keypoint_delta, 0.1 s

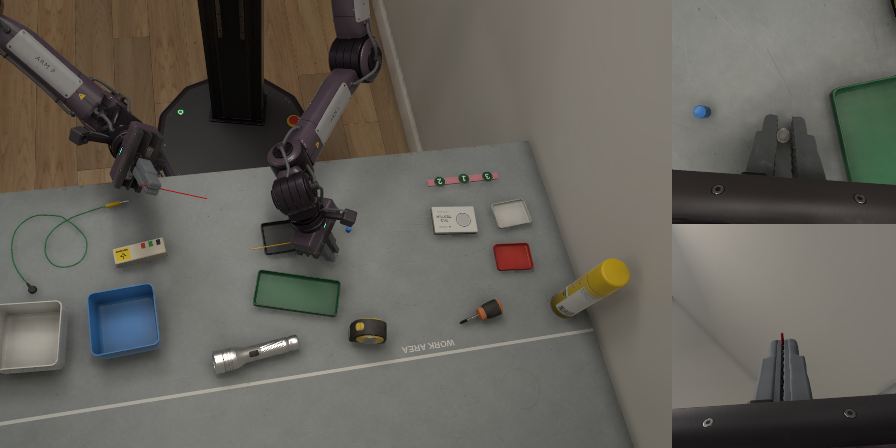R -200 906 460, 44 -44 -78, -40 68 -61, 1. L 118 1161 457, 41 90 -17, -39 0 -92, 11. Camera 1196, 10 91 41, 99 -11 0

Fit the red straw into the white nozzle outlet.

R500500500498503497502497503 L501508500503500510495500490
